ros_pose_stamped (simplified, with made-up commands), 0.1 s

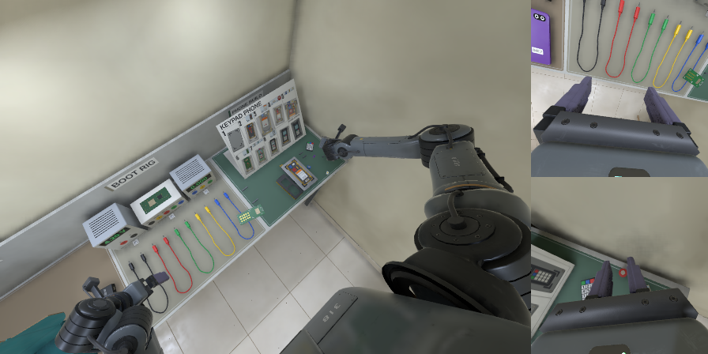R 440 -650 64, 39 -62 -68, -85 -53 -1, 28. L 370 269 227, 13 -10 -99, 9 -99 11, 94. Base. Head -40 66. Camera 206 -38 890, 31 -26 -91, -64 -77 0
right_pose: {position: {x: 0.4402, y: -0.6500, z: 0.0643}, orientation: {x: 0.802, y: -0.443, z: 0.351, w: 0.191}}
right_gripper: {position: 0.0282}
left_pose: {position: {x: 0.3704, y: 0.2693, z: 0.2273}, orientation: {x: 0.996, y: 0.046, z: 0.060, w: 0.053}}
left_gripper: {position: 0.0940}
base: {forward: 0.0000, left: 0.0000, turn_left: 0.000}
head: {pan: -0.693, tilt: 1.150}

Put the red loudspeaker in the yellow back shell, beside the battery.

right_pose: {position: {x: 0.4430, y: -0.6584, z: 0.0546}, orientation: {x: 0.799, y: -0.451, z: 0.345, w: 0.197}}
left_pose: {position: {x: 0.3699, y: 0.2694, z: 0.2272}, orientation: {x: 0.996, y: 0.046, z: 0.060, w: 0.054}}
base: {forward: 0.0000, left: 0.0002, turn_left: 0.000}
